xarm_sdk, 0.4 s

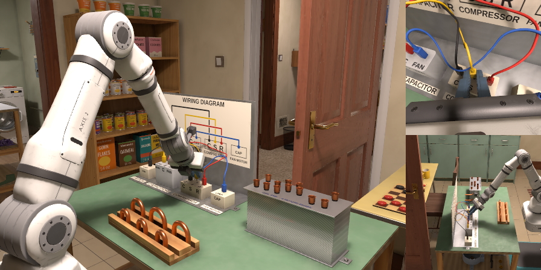R 639 196 901, 66 32 -68, 43 -90 0, 11. Base. Camera -118 -631 1296, 67 70 -23, 72 -69 -1
arm.set_servo_cartesian([639.0, 195.5, 900.7, 179.7, -46.8, 26.0])
arm.set_gripper_position(87)
base.move(0.0, 0.0, 0.0)

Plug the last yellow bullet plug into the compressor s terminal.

arm.set_servo_cartesian([640.1, 195.6, 884.1, 179.8, -46.8, 25.9])
arm.set_gripper_position(1)
base.move(-0.2, 0.0, 0.0)
